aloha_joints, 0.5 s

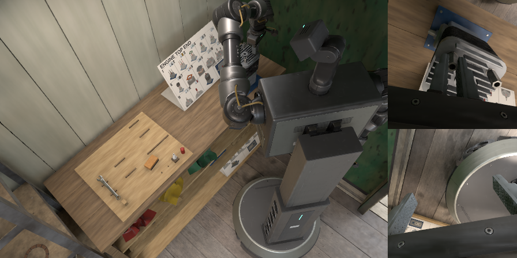R joints 17 28 -123 57 0 -25 -136, 106 -323 537, 0 0 -100, -97 26 0, 110. L joints 111 -3 -131 77 -53 30 -140, 588 50 1113, 0 0 -100, -74 67 0, 12. Torso joints 891. Base. Camera -557 420 2332, 52 0 -85, -15 -98 -9
[1.944, -0.057, -2.285, 1.338, -0.920, 0.524, -2.440, 0.11, 0.295, 0.483, -2.142, 0.997, -0.006, -0.438, -2.378, 1.00, 0.891, 0.000, 0.000, 0.000]

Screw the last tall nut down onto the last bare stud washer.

[1.943, -0.059, -2.285, 1.333, -0.921, 0.526, -2.438, 0.25, 0.295, 0.484, -2.142, 0.998, -0.006, -0.438, -2.378, 1.00, 0.891, 0.000, 0.000, 0.000]
